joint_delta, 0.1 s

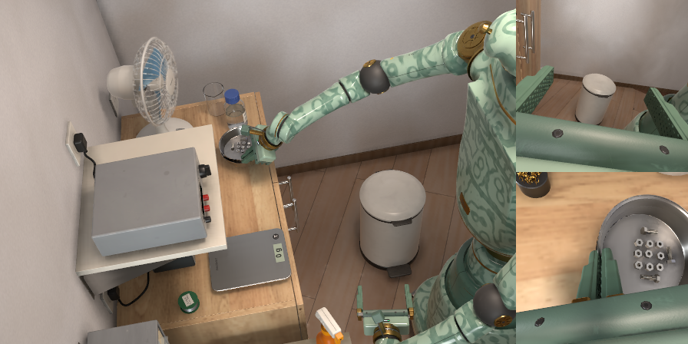R joints 55 34 -59 52 40 -52 -141, 671 -406 58, 61 -26 -75, 0 -95 32, 2. L joints 24 6 -3 41 129 -124 104, 372 89 -6, -20 -97 -10, -98 20 5, 110. Torso joints 387. Camera 633 874 1440, 0 -66 -75, -98 13 -12

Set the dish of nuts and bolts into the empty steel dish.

R499496498494491503504498 L501500500498499500499500
